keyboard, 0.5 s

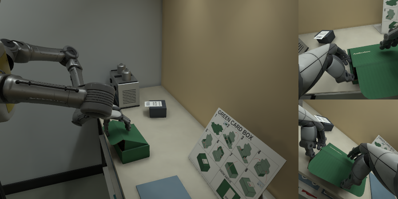R -167 694 1084, 13 99 6, 91 -15 38, 87, tips 10 -2 133, 25 102 135, 7 102 136, -12 103 132. L -192 740 1208, 17 90 -39, -83 -9 -56, 39, tips 13 -19 135, 25 -75 135, 7 -75 135, -12 -76 132. Base. Camera 1651, 0 43 90, 100 1 0

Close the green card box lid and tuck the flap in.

R> a2 r2 q1 x4 thumb 0 1 1 L> f6 s4 x7 thumb 1 -8 -1
